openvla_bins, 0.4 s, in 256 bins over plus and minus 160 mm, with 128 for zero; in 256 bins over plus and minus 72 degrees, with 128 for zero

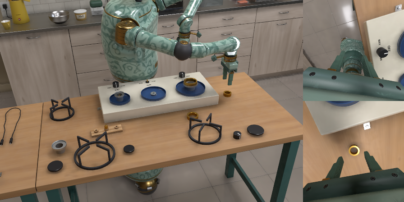R 417 -115 1749, 2 85 53, -20 -52 83, 60. L 198 -274 1927, 4 84 53, -26 52 -81, 47. Base. Camera 947, -4 -85 -53

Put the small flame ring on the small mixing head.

136 156 147 128 117 121 138 128 128 128 128 128 128 110 128 128 128
